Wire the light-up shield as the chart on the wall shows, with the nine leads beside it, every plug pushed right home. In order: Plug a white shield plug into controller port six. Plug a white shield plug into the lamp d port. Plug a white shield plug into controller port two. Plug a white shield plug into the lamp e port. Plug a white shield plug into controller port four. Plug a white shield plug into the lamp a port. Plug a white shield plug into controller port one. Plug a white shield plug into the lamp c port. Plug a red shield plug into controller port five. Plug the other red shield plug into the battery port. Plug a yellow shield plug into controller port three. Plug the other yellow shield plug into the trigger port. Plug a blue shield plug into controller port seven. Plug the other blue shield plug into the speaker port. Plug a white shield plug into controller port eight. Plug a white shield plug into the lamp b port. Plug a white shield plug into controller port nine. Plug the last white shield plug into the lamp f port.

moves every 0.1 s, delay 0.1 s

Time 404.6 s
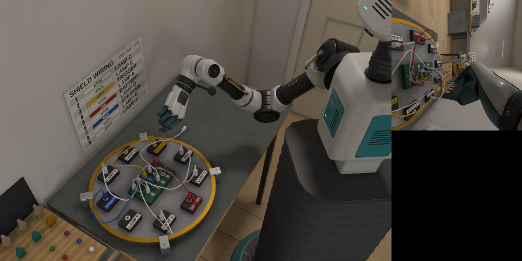C546 R472718467432572491506493400012t515528625i516565625m506544575r490540567l479539560e565727498

R502501515498522496500
R502502516498522496500
R502504516498522497500
R502506517498522496500
R502506518498523496500
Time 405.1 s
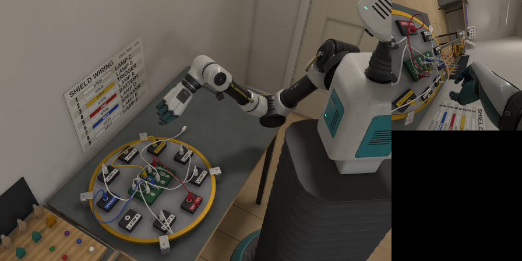C546 R472720476437576511471490405012t515527625i515565625m506543575r490540567l478539560e570730496

R503506518499521496500
R502504512500514498500
hold
R501499500500502500500
hold
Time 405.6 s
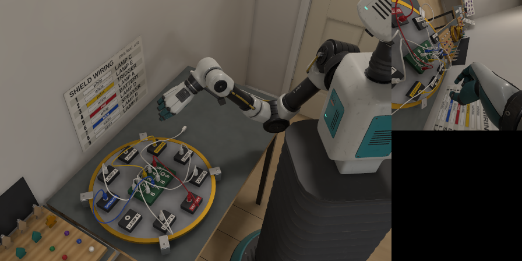C546 R473722483444579524449490414012t515527625i515565625m506543575r490540567l478539560e573733491

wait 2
R502502506500508499500
R503506514499516497500i500501501
R504508519498521496500
R504508519499522496500i500501500
R505508519499523497500
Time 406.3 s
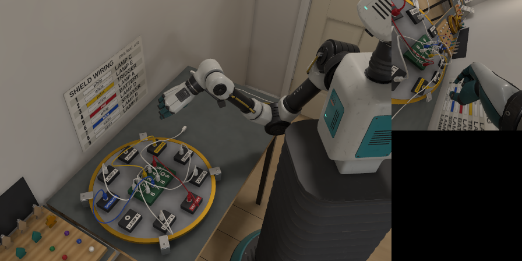C546 R474724487451581531436490424013t515527625i515566626m506543574r490540567l478539560e574734489

R505508519499523497500t500499500
R505507519499523497500
R505507518499522497500
R505507517499523497500
R504507517499523498500
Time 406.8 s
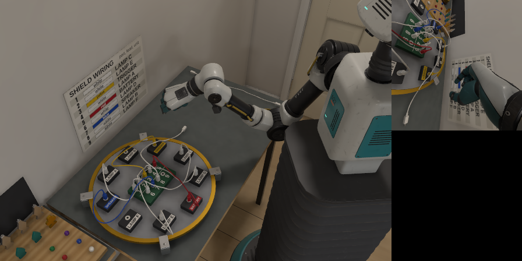C546 R477729497469585543413492452013t515527625i515566625m506543575r490540567l478539560e575735483

R503507516499523498500
R503507515499522498500
R503508515499522498500
R503508514499522498500
R503508514499522498500
